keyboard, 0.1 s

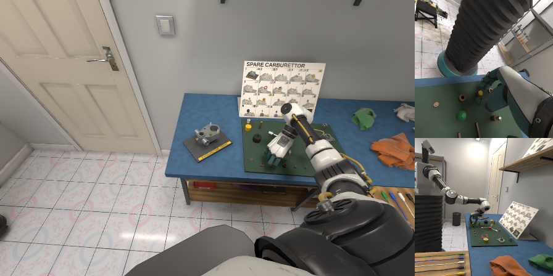R 302 657 417, -4 100 -4, -70 -5 -72, 24, tips 15 27 124, 24 67 125, 6 67 125, -10 40 66, -21 39 59. Base. Head -26 49. Camera 694, 0 76 65, 100 0 0

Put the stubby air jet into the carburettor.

> f2
